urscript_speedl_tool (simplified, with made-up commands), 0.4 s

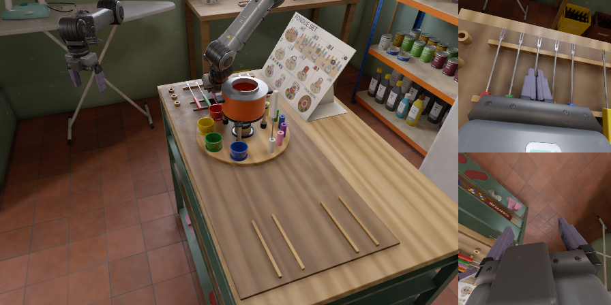R -512 612 1084, 0 100 0, -95 0 30, 94. L -75 702 1223, -23 73 65, 94 0 34, 6. Base. Camera 735, 0 65 76, 100 0 0

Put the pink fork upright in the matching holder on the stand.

right: speedl(in_tool([0.000, 0.000, 0.000, 0.00, 0.00, 0.00]), a=5)
right: rq_move(0)
left: speedl(in_tool([0.014, 0.000, -0.018, 0.00, 0.00, 0.00]), a=5)
left: rq_move(254)
set_base([0.000, 0.000, 0.000])
